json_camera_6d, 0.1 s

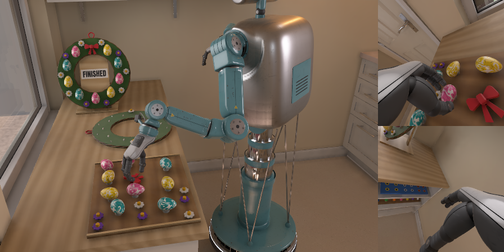R 130 -341 1850, 1 90 44, -77 -28 58, 96, tips 15 -12 123, 21 106 124, 4 106 125. L -178 158 1112, 1 89 45, 54 -38 75, 38, tips 15 -20 124, 24 -73 125, 6 -74 125. Base. Camera 719, -1 -90 -44
{"right": {"position": [0.130, -0.341, 1.850], "rotation": [-0.640, 0.347, -0.686, -0.768, -0.277, 0.577], "gripper": 0.096, "thumb": [0.015, -0.012, 0.123], "index": [0.021, 0.106, 0.124], "middle": [0.004, 0.106, 0.125]}, "left": {"position": [-0.178, 0.158, 1.112], "rotation": [-0.839, -0.238, 0.490, 0.544, -0.379, 0.748], "gripper": 0.038, "thumb": [0.015, -0.020, 0.124], "index": [0.024, -0.073, 0.125], "middle": [0.006, -0.074, 0.125]}, "base": [0.000, 0.000, 0.000]}

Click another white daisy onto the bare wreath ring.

{"right": {"position": [0.130, -0.341, 1.850], "rotation": [-0.640, 0.347, -0.685, -0.768, -0.278, 0.577], "gripper": 0.096, "thumb": [0.015, -0.012, 0.123], "index": [0.021, 0.106, 0.124], "middle": [0.004, 0.106, 0.125]}, "left": {"position": [-0.169, 0.184, 1.061], "rotation": [-0.908, -0.177, 0.379, 0.418, -0.408, 0.812], "gripper": 0.038, "thumb": [0.015, -0.020, 0.124], "index": [0.024, -0.072, 0.125], "middle": [0.006, -0.073, 0.125]}, "base": [0.000, 0.000, 0.000]}
